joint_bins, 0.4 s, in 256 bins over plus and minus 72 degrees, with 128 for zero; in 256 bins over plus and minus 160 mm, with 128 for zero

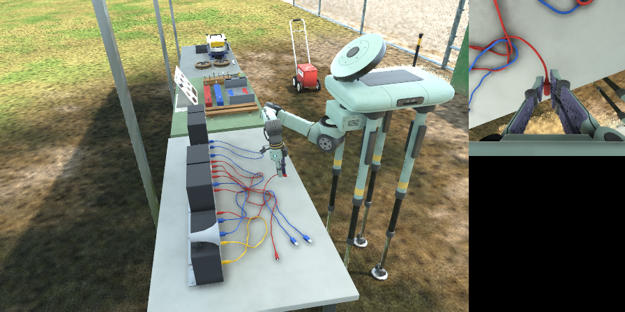R joints 49 100 -66 129 121 -98 -65, 515 119 909, -13 7 -99, -48 -87 0, 12. Torso joints 572. Base. Camera 831 1345 1808, -7 -85 -53, -99 12 -7

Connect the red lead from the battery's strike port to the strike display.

142 136 133 128 134 135 163 0 127 128 128 128
